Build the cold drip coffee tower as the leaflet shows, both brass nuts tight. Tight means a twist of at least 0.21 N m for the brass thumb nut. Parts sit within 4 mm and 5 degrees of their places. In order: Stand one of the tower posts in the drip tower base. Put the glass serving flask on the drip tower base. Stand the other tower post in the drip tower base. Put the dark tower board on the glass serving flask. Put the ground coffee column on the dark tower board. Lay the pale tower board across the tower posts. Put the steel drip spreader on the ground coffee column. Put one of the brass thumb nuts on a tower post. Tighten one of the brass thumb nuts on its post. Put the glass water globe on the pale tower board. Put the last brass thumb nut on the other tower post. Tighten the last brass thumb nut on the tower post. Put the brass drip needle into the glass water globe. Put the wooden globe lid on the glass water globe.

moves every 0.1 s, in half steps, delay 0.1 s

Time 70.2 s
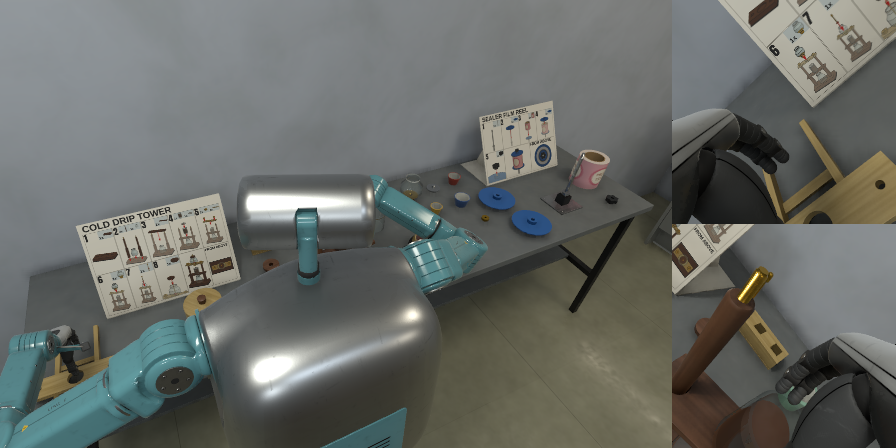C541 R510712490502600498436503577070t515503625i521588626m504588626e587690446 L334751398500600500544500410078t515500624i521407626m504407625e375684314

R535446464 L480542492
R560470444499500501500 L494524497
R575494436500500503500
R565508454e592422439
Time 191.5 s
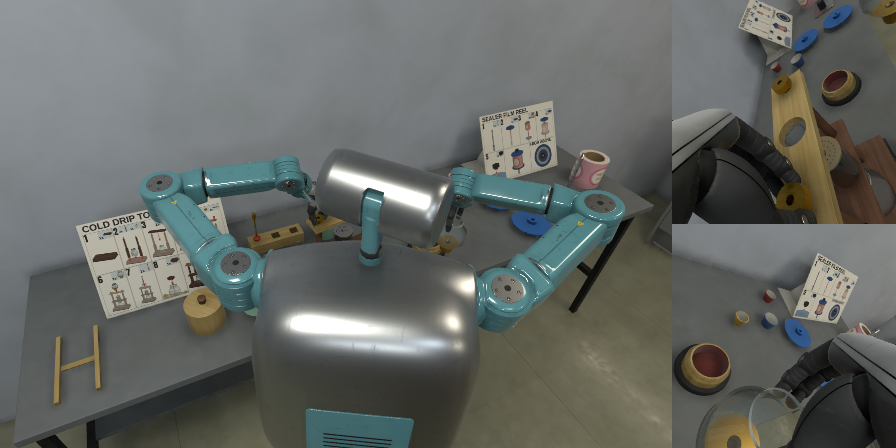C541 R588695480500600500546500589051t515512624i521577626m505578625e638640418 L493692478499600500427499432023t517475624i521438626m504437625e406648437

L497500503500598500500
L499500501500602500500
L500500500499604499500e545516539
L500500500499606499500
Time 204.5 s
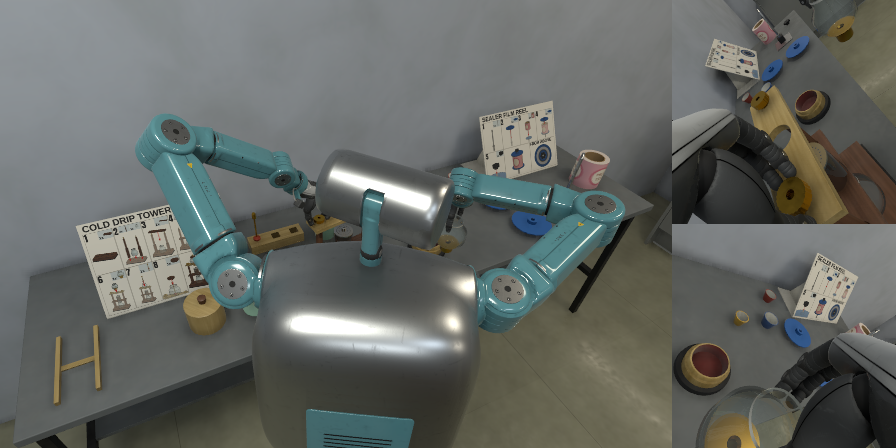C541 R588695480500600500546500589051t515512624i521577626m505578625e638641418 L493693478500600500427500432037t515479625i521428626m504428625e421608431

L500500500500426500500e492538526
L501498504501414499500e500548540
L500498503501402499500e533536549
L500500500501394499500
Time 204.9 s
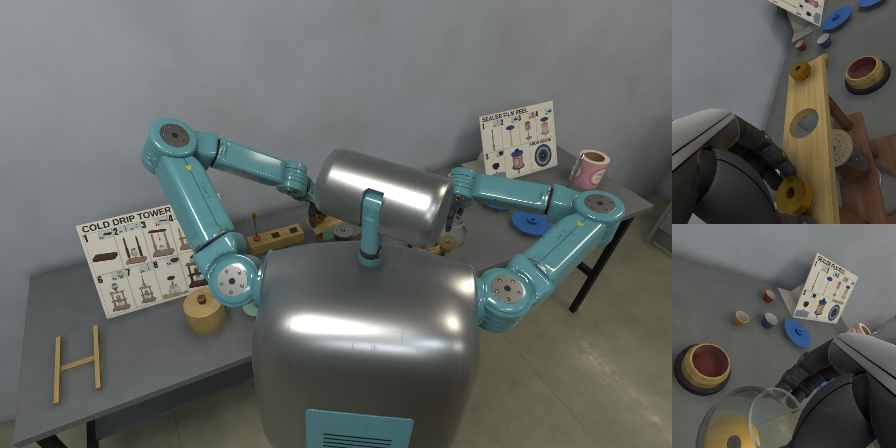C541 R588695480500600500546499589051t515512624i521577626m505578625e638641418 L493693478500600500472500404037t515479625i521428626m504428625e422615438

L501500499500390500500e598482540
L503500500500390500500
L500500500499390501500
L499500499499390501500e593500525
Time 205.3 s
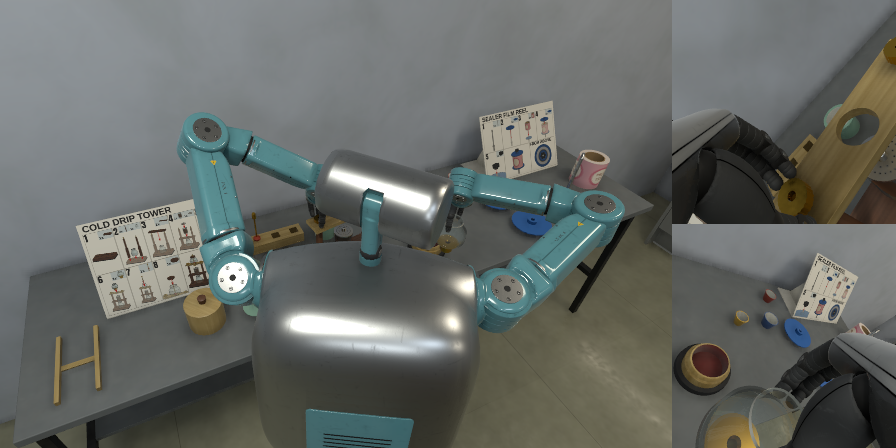C541 R588695480500600500546500589051t515512624i521577626m505578625e638641418 L493693478501600501548500412037t515479625i521428626m504428625e442613446

L499500499499390501500
L501500499500400500500
L501502499500440500500
L500502500500478500500
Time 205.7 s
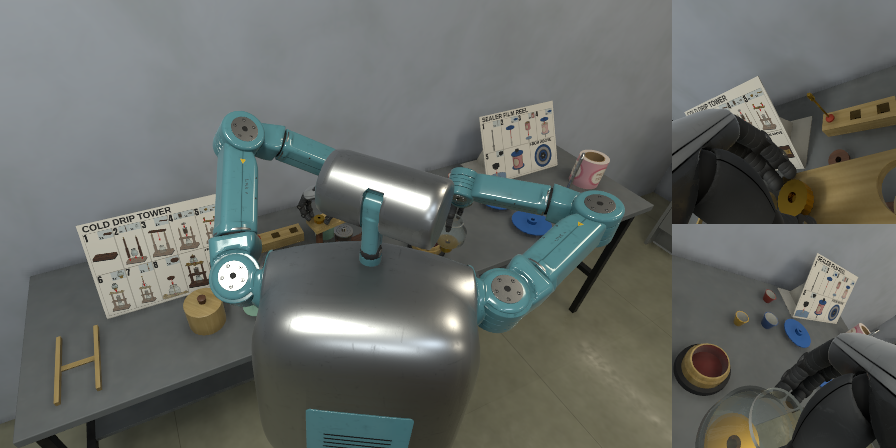C541 R588695480500600500546499589051t515512624i521577626m505578625e638641418 L493693478501600500592500461037t515479625i521428626m504428625e453615449

hold
hold
Lt500498500i500501500m501501500
Lt500493500i500506500m501505500
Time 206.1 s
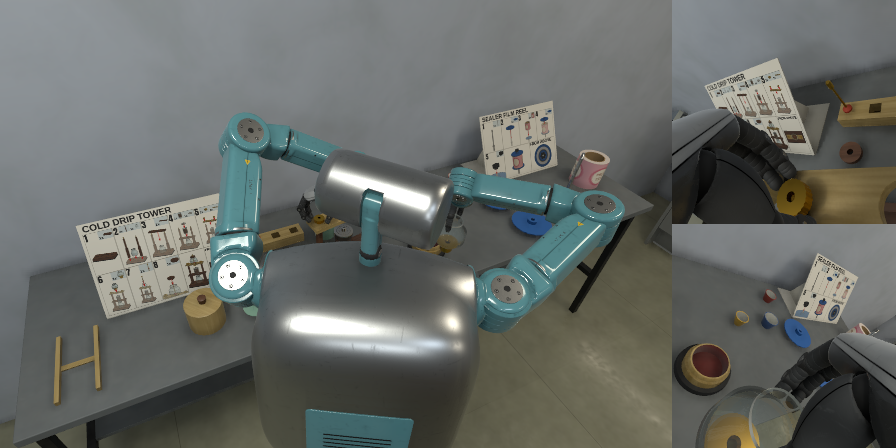C541 R588695480500600500546500589051t515512624i521577626m505578625e638641418 L493693478501600501596500471036t515479625i521428626m504428625e455616449

L500498500500502500500m500505500
Lt500494500i500506500m500505500
Lt500500499i500506500m500505500
L499500499500502500500i500501499m500505500
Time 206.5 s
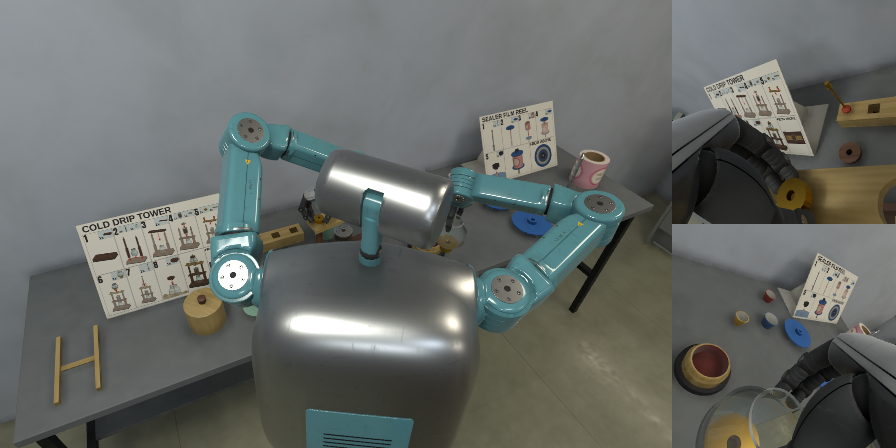C541 R588695480500600500546500589051t515512624i521577626m505578625e638641418 L493693478501600500595500470026t515474625i521434626m504434625e455616449

Li500500499m500505500
L500500500t500494499i500504499m500500499
L500500500500504500500t500487498i500509499m500501499
L500500500500514500500t501485497i499510498m500502499
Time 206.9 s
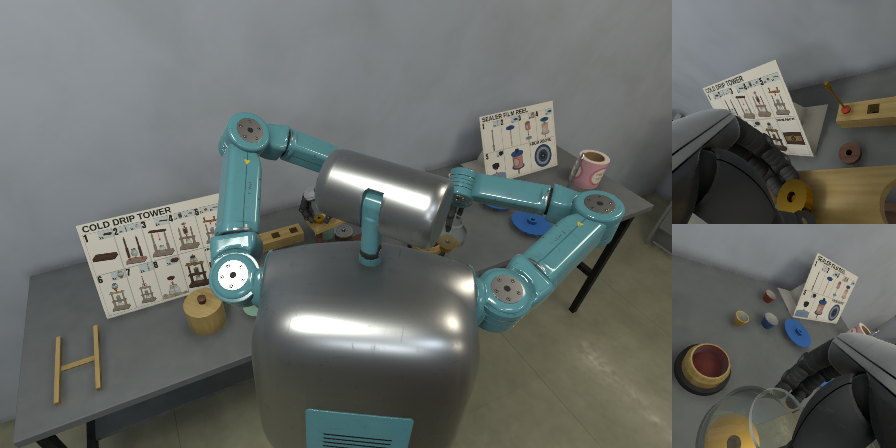C541 R588695480500600500546500589051t515512624i521577626m505578625e638641418 L493693478500600501595500468024t516474624i521435626m504436625e454616449

L500500500500530500500t500487497m500503499e489486492
L500500500500562500500m500504499
L499500499500592500500t500487497i500510497
L499500499500606500500t500486497
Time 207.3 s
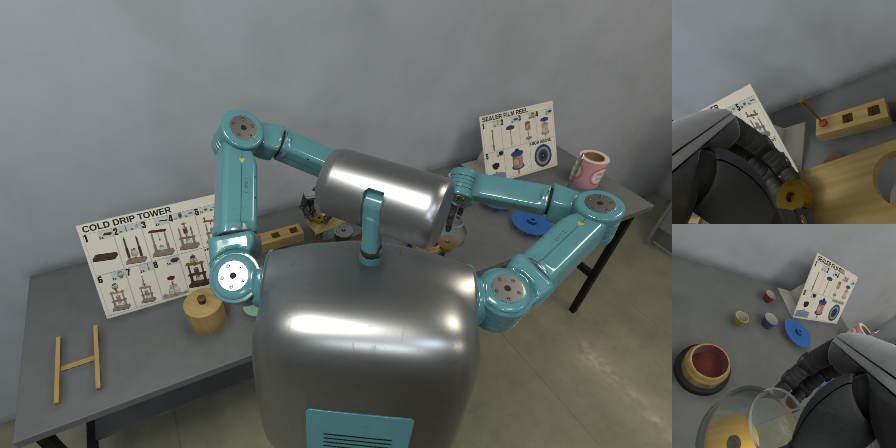C541 R588695480500600500546500589051t515512624i521577626m505578625e638641418 L493693478500600500574500433023t516474624i521436626m504437625e447613447

L499500499497608500500t501484496i500511497m501504498e408500474
L499500499497608500500t501482495i499512496
L499500499499608499500e395520464
L499500499499608499500i499513496
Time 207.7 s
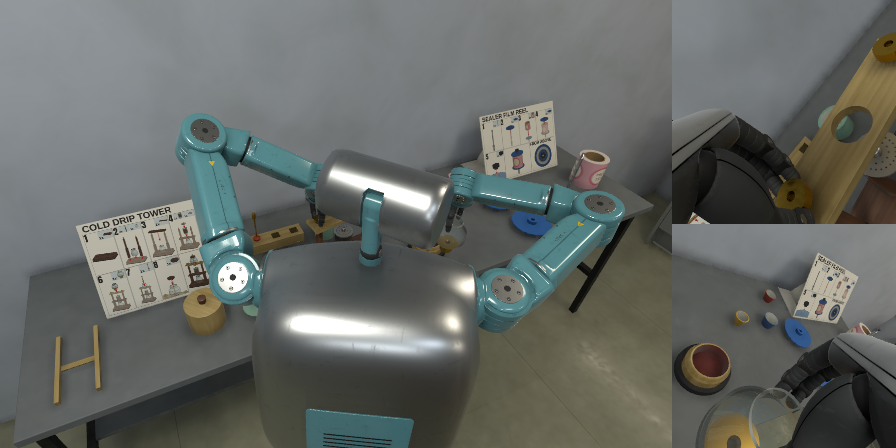C541 R588695480500600500546500589051t515512624i521577626m505578625e638641418 L493693478500600499505499400023t516473624i521436626m505436625e428615441

L499500499500608500500
L497500500501598499500e432530466
L497500500499586499500
L497500500499578499500
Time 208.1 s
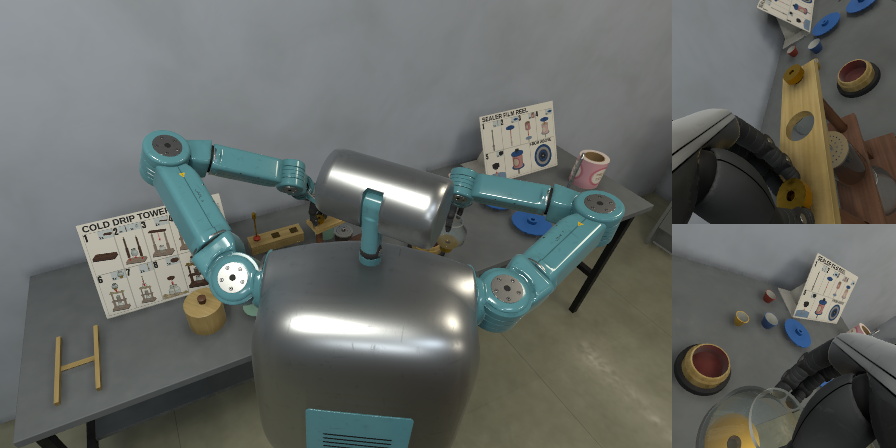C541 R588695480500600500546500589051t515512624i521577626m505578625e638641418 L493693478499600499439499421022t516473624i522435626m505436625e414621435

Rt501514499i500491498m499495499 L499500501499574499500e469552500
L499498501499574499500e473578513
L499500501499578499500e482594521
Re501498501 L499500501499588499500e503592531
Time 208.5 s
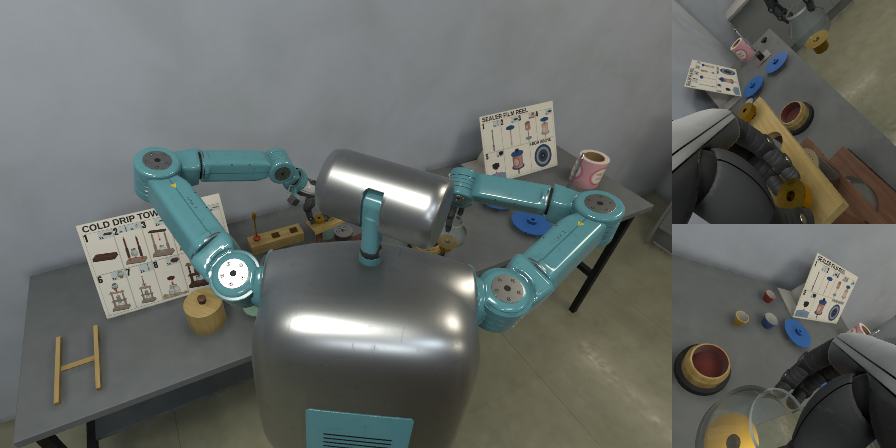C541 R588695480500600500546500589051t515512624i522577625m504578625e638641418 L493693478499600499407499464022t516473624i522436626m505436625e408635436

L497500500497596500500
L500500500499604501500
L500500500500608500500
L500500500500610500500
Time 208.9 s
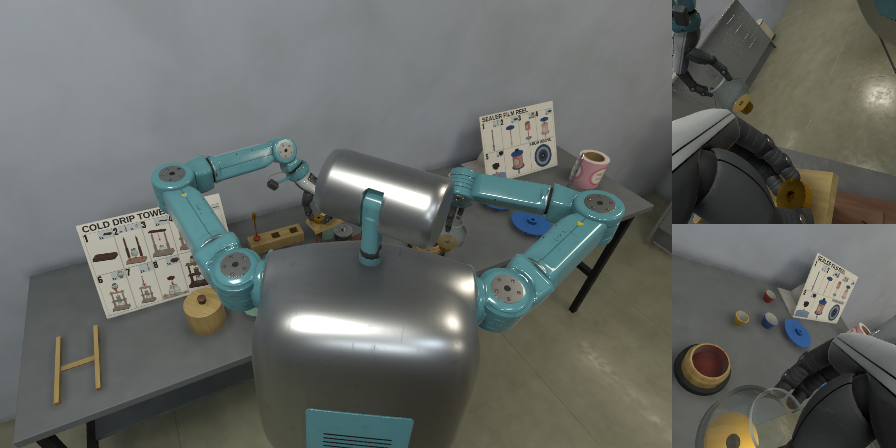C541 R588695480500600500546500589051t515512624i522577625m504578625e638640418 L493693478498600499406499535022t515473624i522435626m505436625e417645446

L500500500500610500500
L501500499500610500500e591496542
L500500500500608500500
L500498500501608501500e591484528
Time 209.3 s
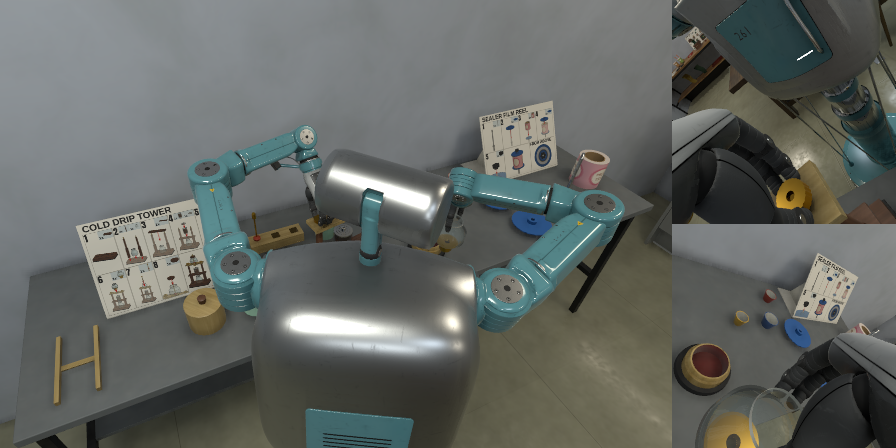C541 R588695480500600500546500589051t515512624i522577625m504578625e638640418 L493693478500600499458500591022t515473624i522436626m505436625e435647455

L500500500503610503500e588466519
L500498500503610503500e583440509
L500498500503610503500e571434500
L499498501501608501500e554452497
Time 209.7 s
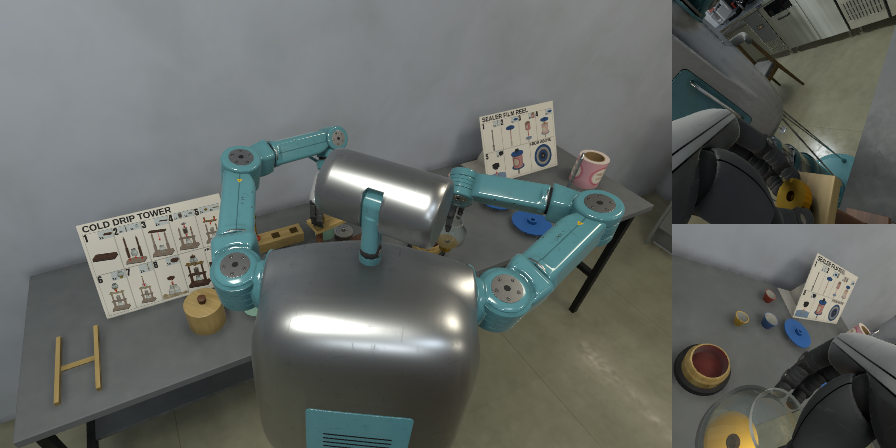C541 R588695480500600500546500589051t515512624i522577625m504578625e638640418 L493693478500600500535500594022t515473624i522436626m505436625e452638457

L497498503501600501500
L499498501501562501500
Le506488497
hold
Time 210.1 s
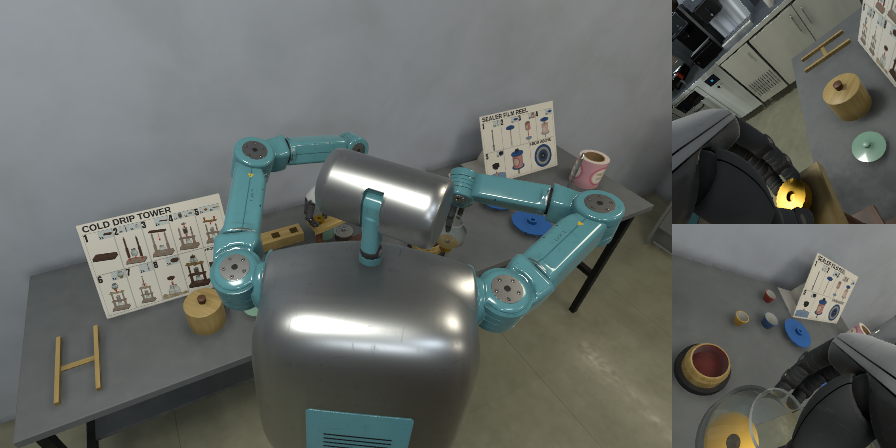C541 R588695480500600500546500589051t515512624i522577625m504578625e638640418 L493693478500600500573500568022t515473624i522436626m505436625e456634457

Rt500514499
Lt502485496
Lt501493498i499506498m500502499
Lt500501500i500499500m500499500
hold
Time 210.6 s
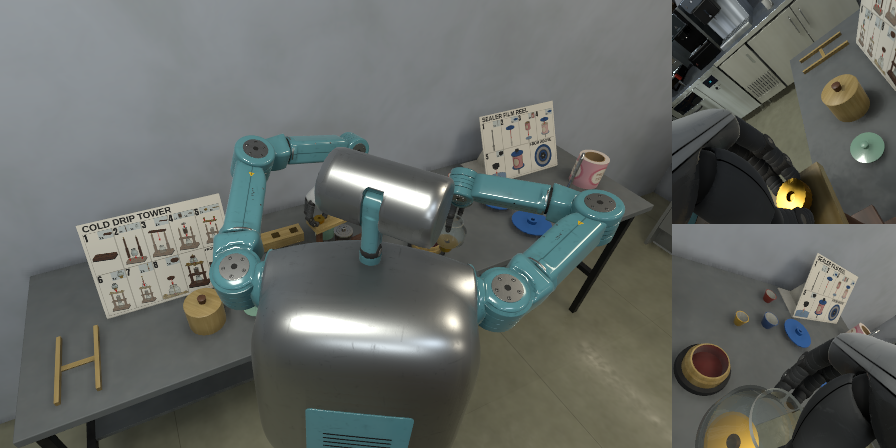C541 R588695480500600500546500589051t515511624i522577625m504578625e638640418 L493693478499600500573500568025t515474624i522434626m504435625e456634456

Lt500501500i500498500m500498500
L499500501500492500500t500502500i500498500m500498500
L499500501500480500500t500503500i500497500m500497500
L499500499500454500500t500505500i500494500m500495500
Re501500501 L499500499501420499500t500503500i500496500m500495500e475510500
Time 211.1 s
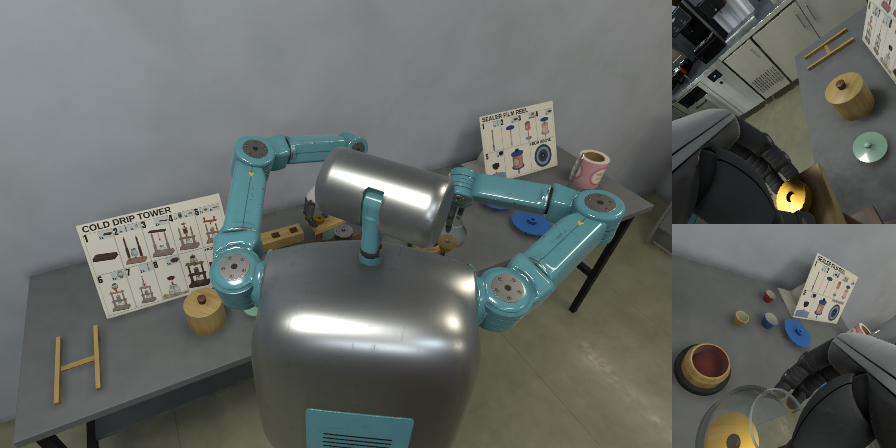C541 R588695480500600500546500589051t515511624i522577625m504578625e638640418 L493693478499600501566500575031t515477624i522431626m504432625e455635457

L500502500500398497500
L499500501500392497500i499500500e443504495
L499500499499392499500
Re501502501 L499500499500390500500e421494481
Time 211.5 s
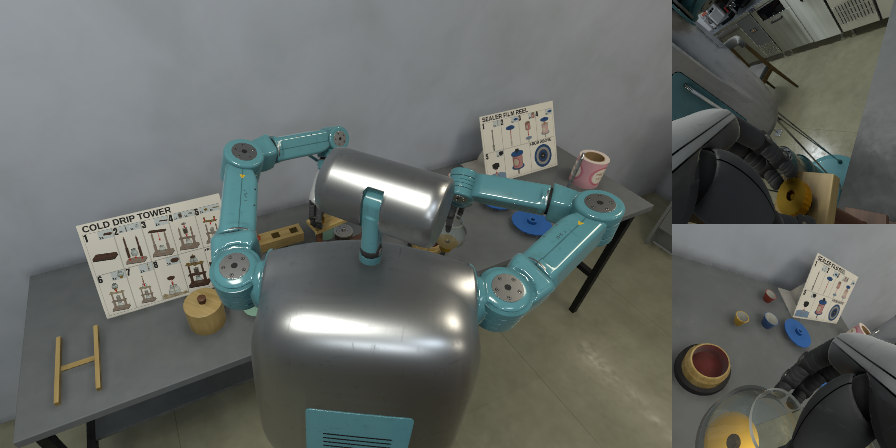C541 R588695480500600500546500589051t515511624i522577625m504578625e638640418 L493693478500600501510499600037t515479624i522428626m504428625e448636456

L500498500500390500500
L499498499500390497500e409484464
L499500499500392497500e404494455
L499500499501392499500
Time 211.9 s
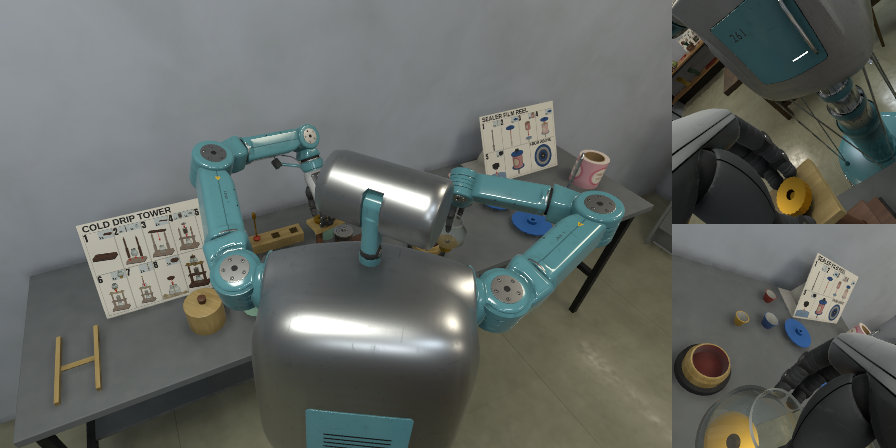C541 R588695480500600500546500589051t515511624i522577625m504578625e638641418 L493693478499600501429499570037t515479624i521428626m504428625e426634449

L500500500501392499500
L500498500501390499500
L501498499501398496500e459450448
L501498499501412496500
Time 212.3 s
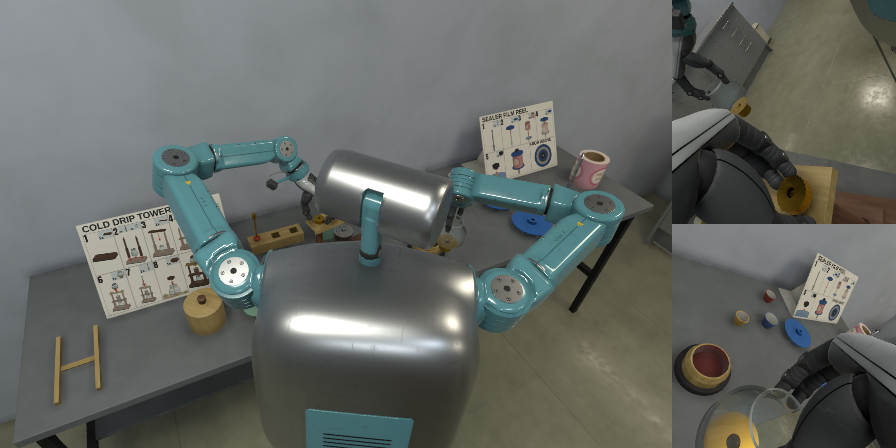C541 R588695480500600500546500589051t515511624i522577625m504578625e638641418 L492693478498600500400498509037t515479624i521428626m504428625e415631441

L501500499501420499500
L501500499500432500500e541402470
L500498497500444500500e551410474
L499500499500450500500e537442483
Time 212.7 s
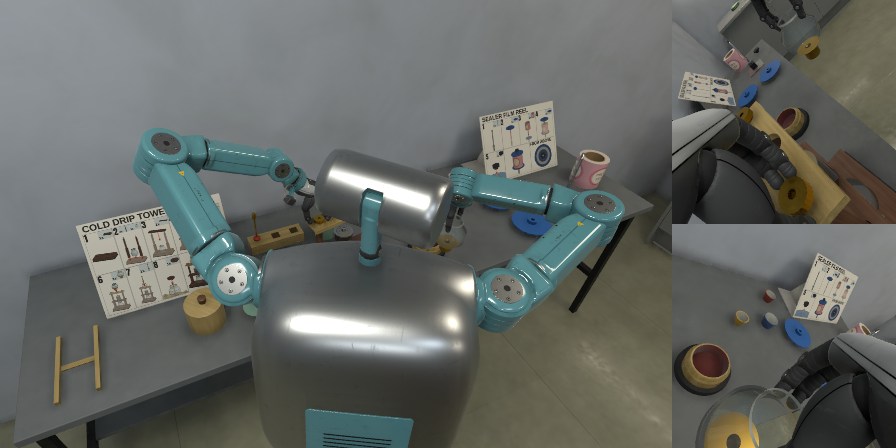C541 R588695480500600500546500589051t515511624i522577625m504578625e638641418 L493693478499600500414500448037t515479624i521428626m504428625e419610432

L499500499500450500500e518476493
L499500499500444500500e500506506
L501500501500430500500e490532521
L501498504501418499500e496546535
